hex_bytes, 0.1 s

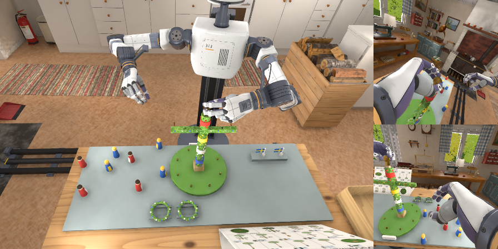R -151 576 693, 54 74 -40, -19 -35 -92, 36, tips 15 21 125, 23 72 126, 6 73 126, -10 40 66, -21 39 60. L 95 474 544, -75 49 45, 59 16 79, 17, tips 17 -32 124, 25 -62 125, 5 -66 125, -10 -43 56, -22 -42 51. Base. Camera 891, 3 72 69, 100 -4 0

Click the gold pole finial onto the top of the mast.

800800800800800800A01800800800800800800800800800800800800800800800800800800800800800FA3800800800800800800800800800800800800800800800800800800
